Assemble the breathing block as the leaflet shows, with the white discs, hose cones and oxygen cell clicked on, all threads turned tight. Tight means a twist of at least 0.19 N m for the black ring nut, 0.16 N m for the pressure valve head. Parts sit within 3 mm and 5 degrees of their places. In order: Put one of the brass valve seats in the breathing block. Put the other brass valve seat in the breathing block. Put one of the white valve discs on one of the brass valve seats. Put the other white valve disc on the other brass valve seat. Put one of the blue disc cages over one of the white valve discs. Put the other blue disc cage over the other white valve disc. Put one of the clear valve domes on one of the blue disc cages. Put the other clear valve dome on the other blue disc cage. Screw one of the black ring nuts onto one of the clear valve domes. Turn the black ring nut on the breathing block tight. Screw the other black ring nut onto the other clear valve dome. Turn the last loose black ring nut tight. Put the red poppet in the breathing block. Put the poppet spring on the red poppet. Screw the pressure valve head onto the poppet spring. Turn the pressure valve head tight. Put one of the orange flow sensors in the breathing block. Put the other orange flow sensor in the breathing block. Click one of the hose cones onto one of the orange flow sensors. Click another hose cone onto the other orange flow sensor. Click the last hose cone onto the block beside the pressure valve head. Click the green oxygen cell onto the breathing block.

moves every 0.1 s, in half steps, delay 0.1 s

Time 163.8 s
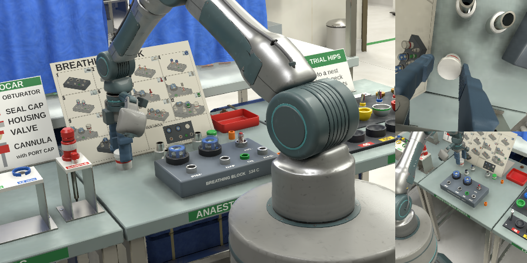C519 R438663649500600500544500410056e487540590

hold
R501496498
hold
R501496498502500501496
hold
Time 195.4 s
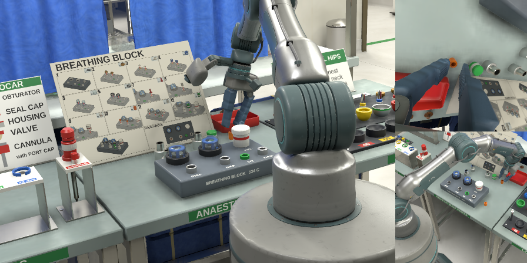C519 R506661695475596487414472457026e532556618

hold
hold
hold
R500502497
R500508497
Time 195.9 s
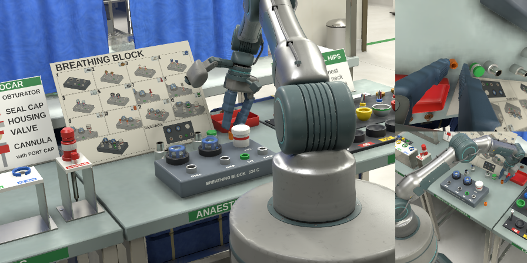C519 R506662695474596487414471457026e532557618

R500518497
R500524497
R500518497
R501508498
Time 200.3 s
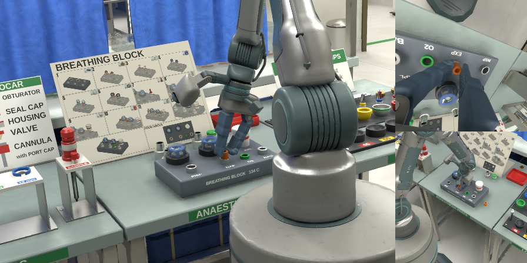C519 R500652622471595486415468457017e530511579

R501508498
hold
R498500499500500500507
R500498497
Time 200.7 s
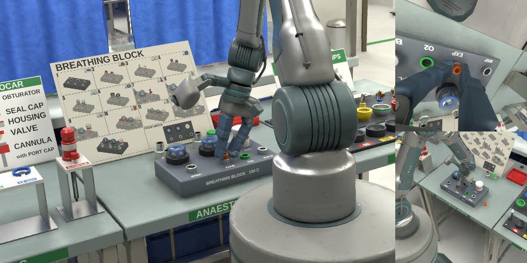C519 R500654622471595486415468458017e529512580

hold
hold
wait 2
R500490497
R501478498500498500500
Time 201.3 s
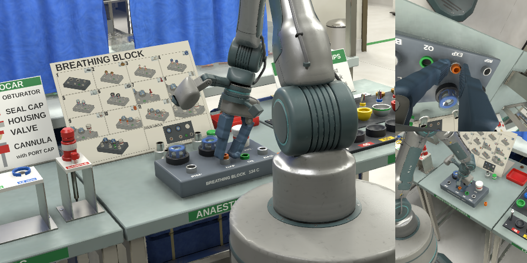C519 R500654622471595486415468458024e529512580

R509458504500490500500
R525444513500478500500
R549438528501458498500
R569442541501438498500
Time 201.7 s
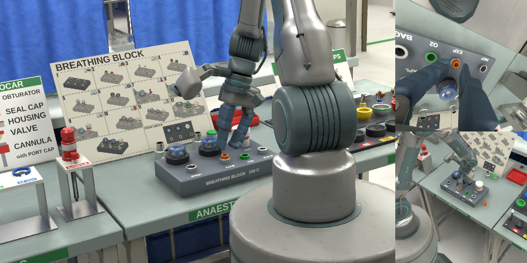C519 R501648623472595485417468453024e531510576

R585458550501424498500
R594482554501418496500
R593514555502420497500
R590544553502422497500
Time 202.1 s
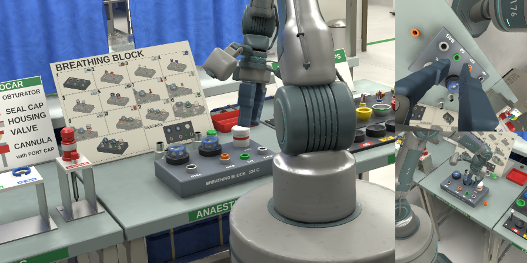C519 R518638633484595474452470418024e536512580

R582566547502430497500
R569578541502438497500
R549576528501456498500
R530568517501472498500
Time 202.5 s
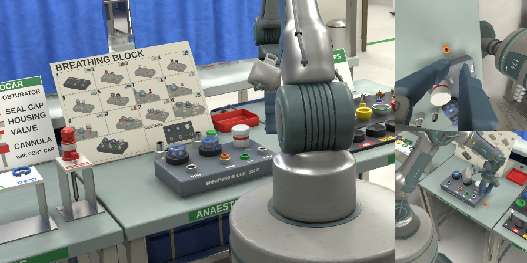C519 R535650644500596471498471404024e538522593

R514548508502486497500
R504528501
R500510497
R500502497
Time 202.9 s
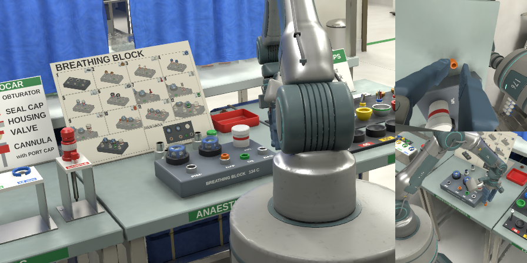C519 R539661646504596471511471405024e539528600

hold
hold
R497504498
R497510498
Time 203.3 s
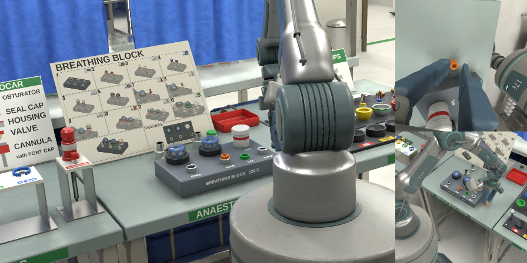C519 R540662646505596471510471405024e539528600

R498518499
R500524500
R500520500
R498508499
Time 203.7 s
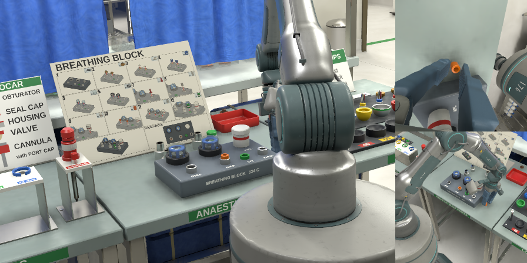C519 R539666647505596471510471405024e539531602

R498500499502500501500
R500498497502500501491
hold
hold
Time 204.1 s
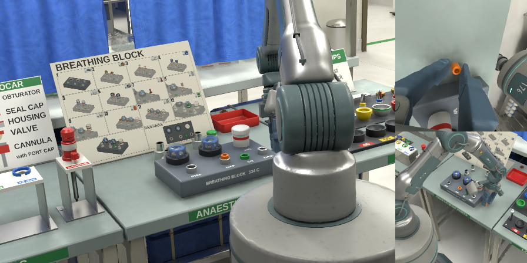C519 R539667647504596472511472405024e539532603

hold
hold
hold
R498492499500500500497
R498480499
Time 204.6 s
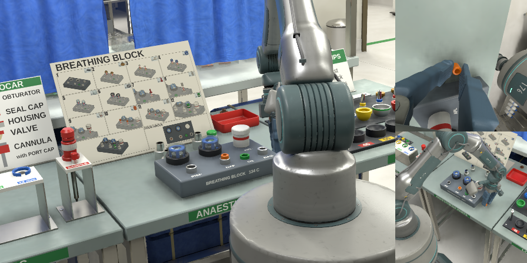C519 R539667647504596472511472405018e539531603

R495460496
R491438491500502500500
R482422487500504500500
R469412478498508499500
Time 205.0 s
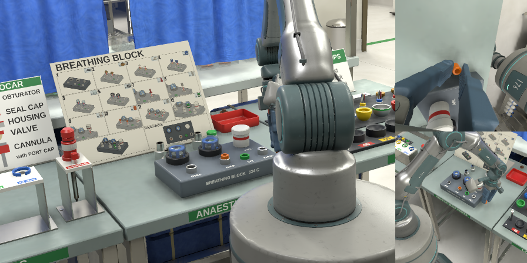C519 R539660646504596472510472405017e539527599

R452414468497512500500
R438422460497516500500
R426442452499518502500
R416466446497520500500
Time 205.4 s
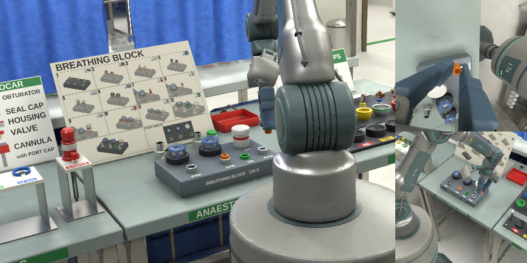C519 R530643641502596471502471404017e535517588

R409488441497522500500
R405502441497524500500
R404510438499526502500
R403516437498526503500
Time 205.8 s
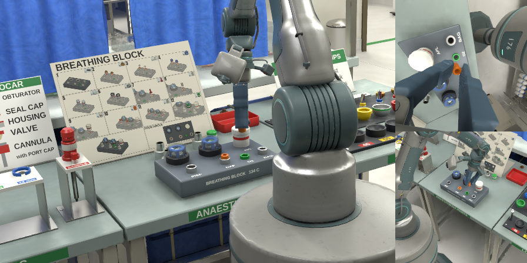C519 R511639630497595470487470405017e529512580

R404520438498524503500
R406522439498524503500
R416524446499522502500
R431528455499518502500
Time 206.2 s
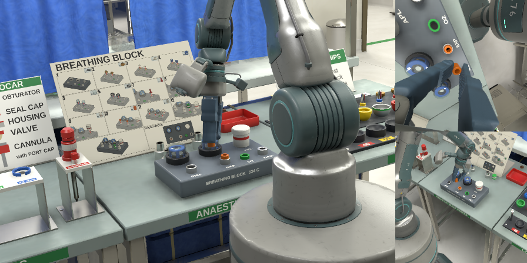C519 R491643617491595470471469410017e521511576

R454530469498512503500
R476524485499508504500
R492514494
hold
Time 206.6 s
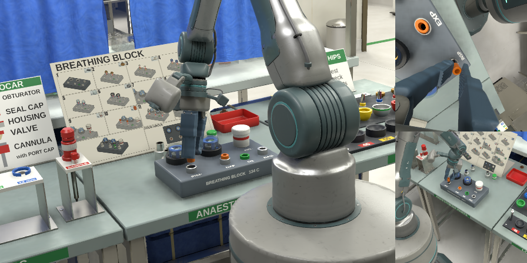C519 R480649610488595470462468413017e516513576

R501500498500500500500
hold
hold
R501500498
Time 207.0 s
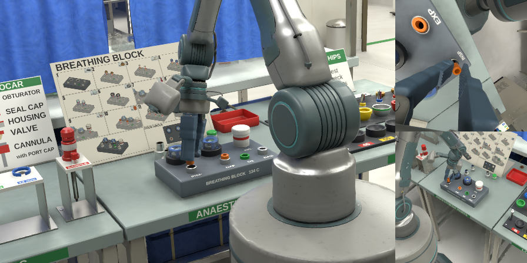C519 R480650610487595471462468413017e515513576

R504502498
R504504498
R503506500
R501506498
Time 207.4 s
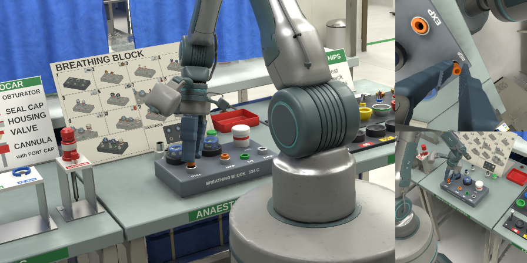C519 R481650610487595471462468413017e515513577

R501506498
R501506498
R501508498
R501508498
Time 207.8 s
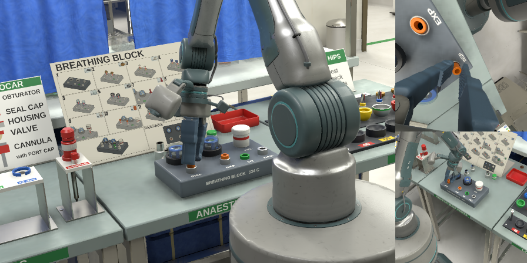C519 R481652610487595471462468413017e515514578

R501508498
R501504498
R501502498
R501500498500500500507
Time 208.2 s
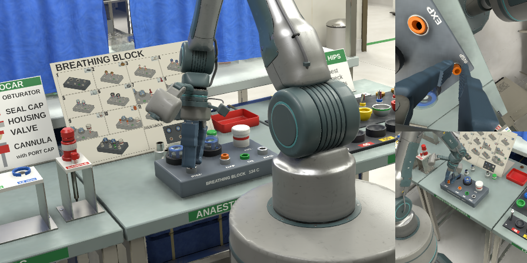C519 R481654610487595471462468413017e514515579

hold
hold
hold
hold
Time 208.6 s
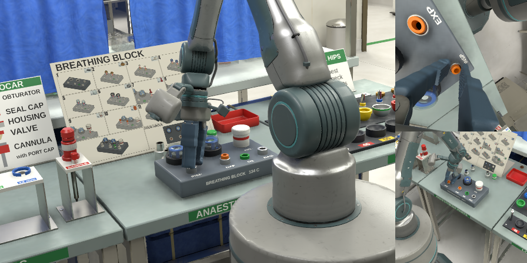C519 R481654610488595470462468413025e514515579

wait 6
R503498500
hold
hold
hold
R500486497
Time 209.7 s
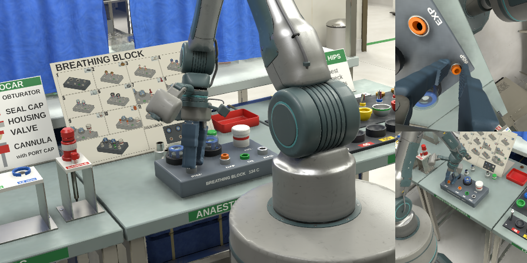C519 R481654610488595470462468413025e514515579

R500472500
R503450512503500500500
R508434533507500497506
R509434566511500495500
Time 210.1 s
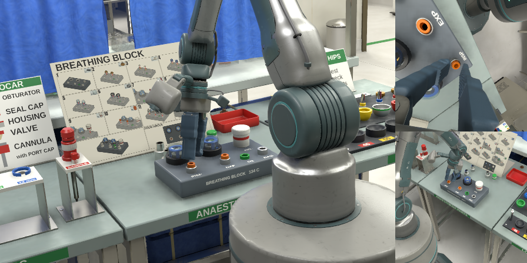C519 R481647612488595472462469413025e516513576

R502448596516500492500
R481476617521500491500
R456500621524500490500
R435528603523500489500
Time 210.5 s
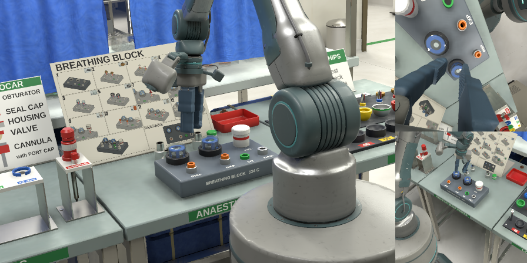C519 R479639633493598484460482410031e517512576

R425550579521500491500
R435568549516500495500
R456572527511500498500
R477556511
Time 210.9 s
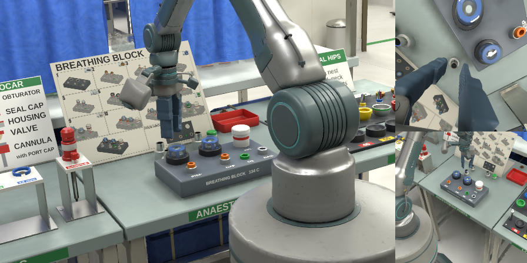C519 R466650648499600495460495409031e506523586

R492534501
R498514499
hold
hold
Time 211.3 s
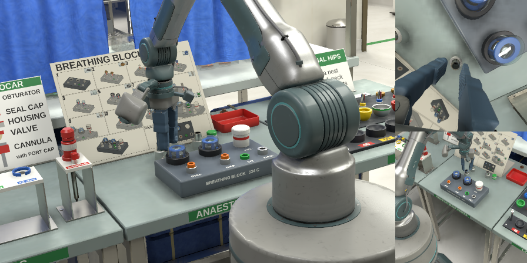C519 R464657649499600497460497408031e502528589

hold
R501502498501500498500
R501508498
R501514498
R503520500
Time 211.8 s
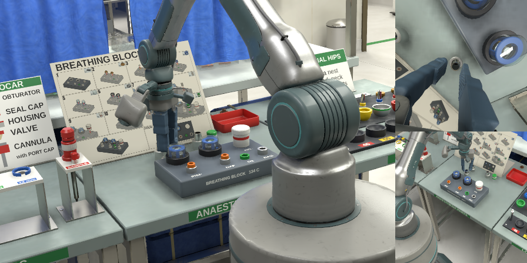C519 R463658649499600498460498408031e502529590

R504522498
R501520498
R501512498
R502508501
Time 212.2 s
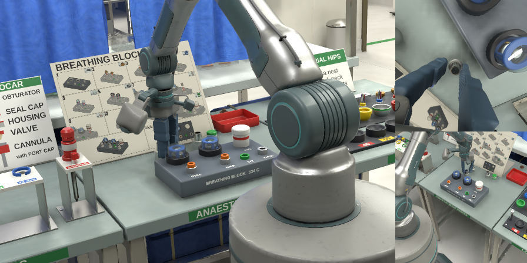C519 R464663649499600498460497408031e501531591

hold
hold
R501498498500500500470
hold
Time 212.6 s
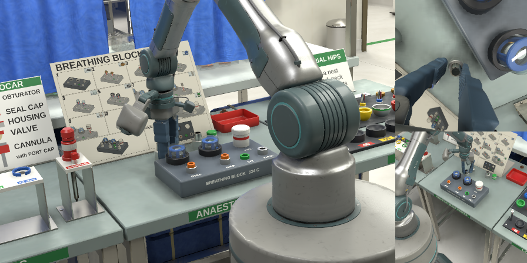C519 R464664649499600498460497408031e500532592

hold
hold
hold
hold
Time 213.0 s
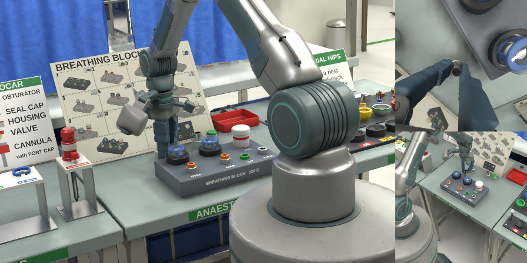C519 R464664649499600498460497408020e500532592

R501488498
R502472497
R504446495
R507422490
R511400478
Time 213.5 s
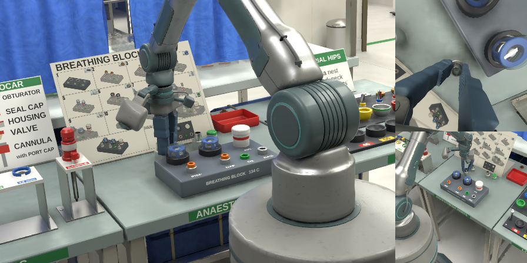C519 R464660649499600498460497408020e502529590

R516392465
R524400446
R533418427
R541450406
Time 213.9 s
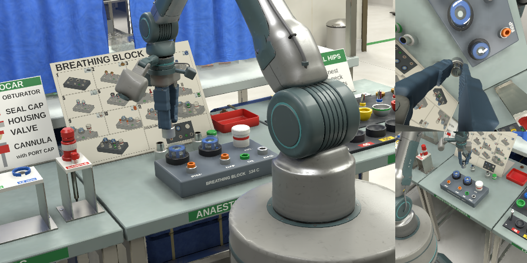C519 R466640644499600498460498408020e508516578

R546480392
R549510392
R544530401
R533548427
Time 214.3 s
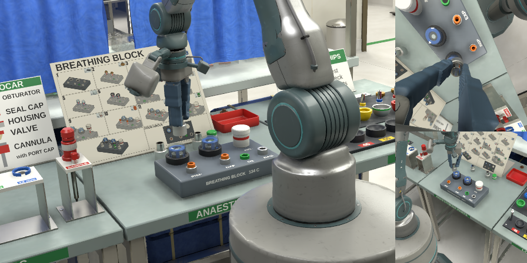C519 R475632622499600499460498408020e517505562

R521554454
R509544477
R505526489
R502510497
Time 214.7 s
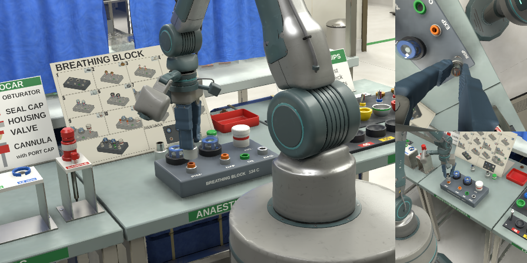C519 R480643611499600497460497408020e516505561

hold
hold
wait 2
R500500500
R502504501499500502500
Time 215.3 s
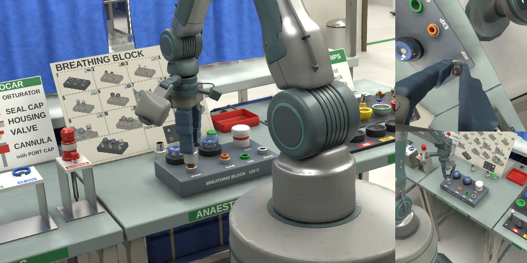C519 R480644611499600497460497408020e516506562

R502506501
R501508498
R501508498
R502508497
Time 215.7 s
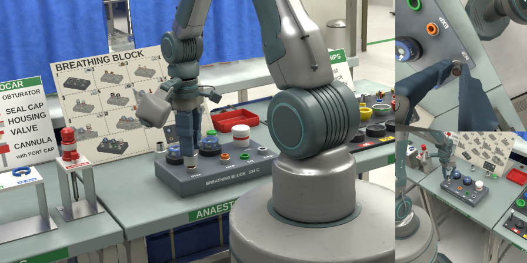C519 R480646611499600497460497408020e515507564

R501508498
R501508498
R501508498
R501508498
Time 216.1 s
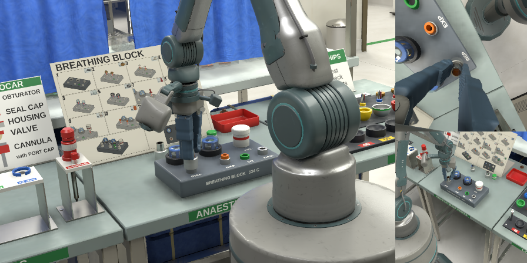C519 R480649611499600497460497408020e514507565

R501508498
R501506498
hold
R503500500
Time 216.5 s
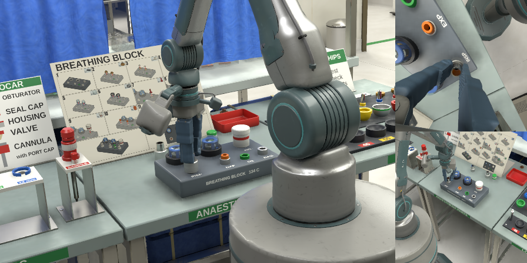C519 R480651611499600497460497408020e513508566

hold
hold
hold
R501504498
R501512498
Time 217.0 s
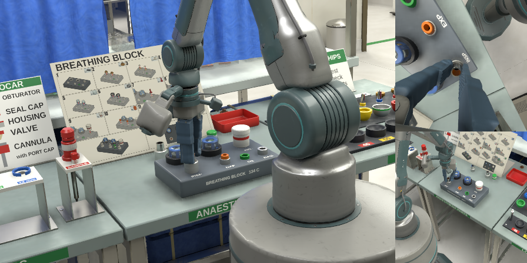C519 R480651611499600497460496408020e513508567

R501516498
R501522498
R501524498
R501524498
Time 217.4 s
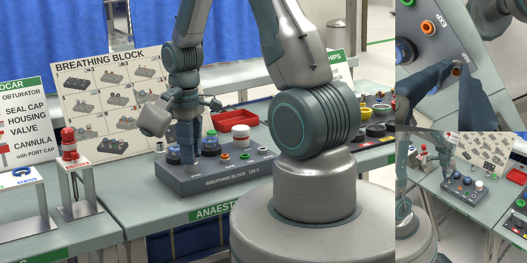C519 R480651611499600497460497408020e512509567

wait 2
R501514498
R501506498
R501500498
R501498498500498500510
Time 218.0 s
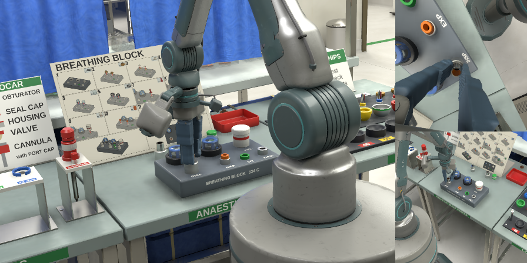C519 R480651611499600497460497408020e512509567

R501498498500498500508
hold
hold
R503498500
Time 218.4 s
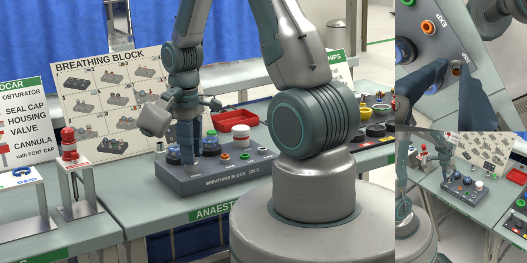C519 R480651611499600497460497408028e513509567

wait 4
R501486498
R501470498
R500444500
R498428506500500500503
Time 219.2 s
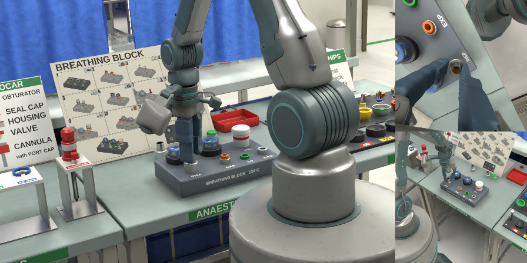C519 R480649611499600497461497408028e514508565

R489428529
R477440555
R464464587
R456484609
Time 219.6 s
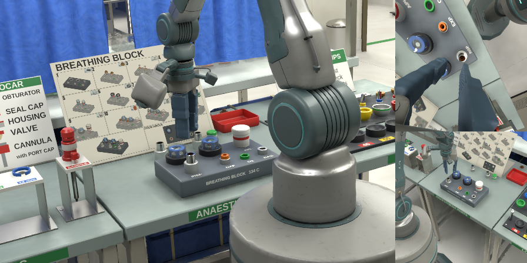C519 R477635617499600497461497408031e517505561

R451502618
R451512618
R452528614
R454542610
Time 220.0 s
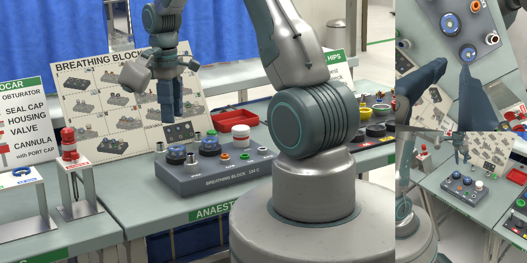C519 R468635640499600496460496408031e510515576

R461558595
R469566576
R480568548
R491562523
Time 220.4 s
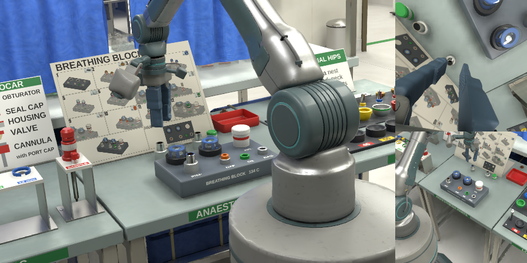C519 R459646661500600496460496408031e502531592

R498546506
R502528501
R501512498
hold
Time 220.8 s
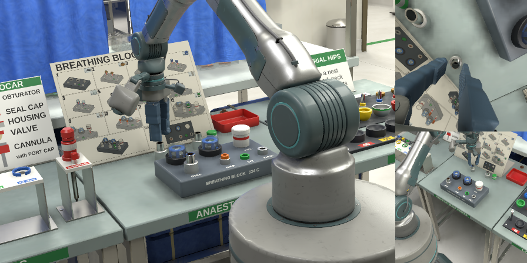C519 R458656664499600497460497408031e499538597

hold
hold
R503500500
R503506500
R503514500
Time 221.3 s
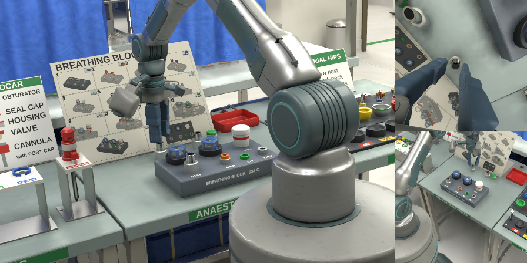C519 R458657664499600497460497408031e499538597

R501520498
R501522498
R501520498
R503512500
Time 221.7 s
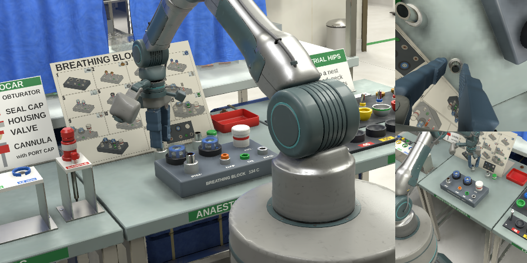C519 R458661664499600497460497408031e498541598

R503506500
hold
hold
R503498500502500501469
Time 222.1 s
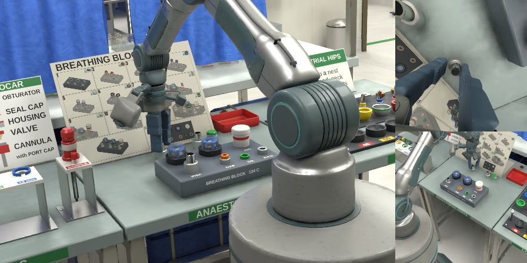C519 R458664664499600497460497408031e498542599

hold
hold
hold
hold
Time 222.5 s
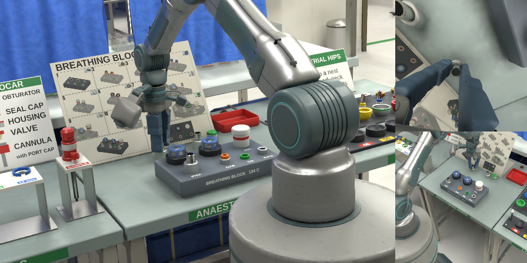C519 R458664664499600498460497408021e498541599

hold
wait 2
R501486498
R502470497
R510446490
